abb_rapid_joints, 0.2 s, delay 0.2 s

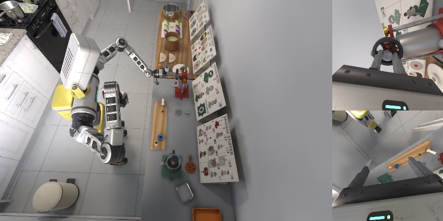R joints 121 40 -75 124 -50 103 -58, 260 -120 380, 0 1 -100, 50 87 1, 110. L joints 97 49 -129 96 -37 -47 -159, 644 246 234, 99 -17 0, 8 46 -88, 28. Torso joints 471. Base. Camera 436 -575 1161, 9 47 -88, 99 -14 3
T_ROB_R: MoveAbsJ [120.9,40.0,-75.4,124.0,-50.2,102.7,-58.2], vmax, fine, tool0;
T_ROB_R: g_MoveTo 110.0;
T_ROB_L: MoveAbsJ [96.5,49.3,-128.6,96.2,-37.2,-47.3,-158.6], vmax, fine, tool0;
T_ROB_L: g_MoveTo 28.2;
Set_torso [470.6];
Set_base [0.0,0.0,0.0];

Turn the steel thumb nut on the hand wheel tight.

T_ROB_L: g_MoveTo 43.2;
Set_base [0.1,0.0,0.0];
